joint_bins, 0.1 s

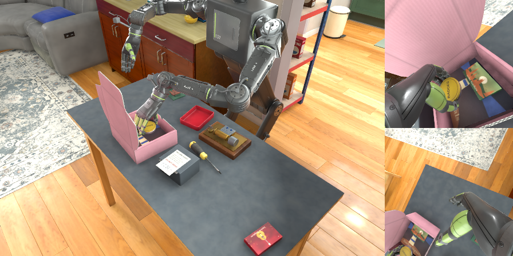R joints 42 76 -41 122 71 -72 140, 458 -291 218, 40 69 -60, 19 -70 -69, 96, tips 16 -12 123, 21 106 124, 4 107 125, -13 107 121, -28 105 102. L joints 61 19 -74 88 28 -78 66, 564 34 96, 1 1 -100, -100 0 -1, 61, tips 15 -8 124, 21 -84 125, 4 -84 125, -12 -79 122, -28 -104 103. Torso joints 465. Base. Camera 989 917 898, -46 -61 -65, -79 61 -1

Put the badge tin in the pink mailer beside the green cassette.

128 128 128 128 128 128 128 255 128 128 128 128 128 128 128 128 128 128 128 128 128 128 128 124 127 126 123 123 133 129 123 128 128 128 128 128 128 128 128 128 128 128 128 128 128 128 128 128 128 128
